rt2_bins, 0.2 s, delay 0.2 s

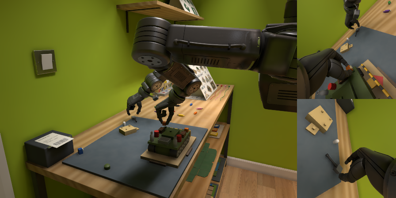R 692 -123 46, 24 -25 -94, 72 69 0, 19, tips 12 17 104, 13 61 106, 6 36 62, -8 34 55, -18 34 49. L 450 26 92, 1 0 -100, -100 1 0, 2, tips 13 -30 103, 13 -52 104, 6 -38 53, -8 -34 48, -18 -34 43. Base. Camera 142 760 411, 44 -85 -27, -89 -46 -2

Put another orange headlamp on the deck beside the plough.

0 128 128 128 128 128 128 193 128 128 128 128 128 128 128 128 128 128 128 128 128 128 128 128 128 128 128 128 128 255 128 128 128 128 128 128 128 128 128 128 128 128 128 128 128 128 128 128
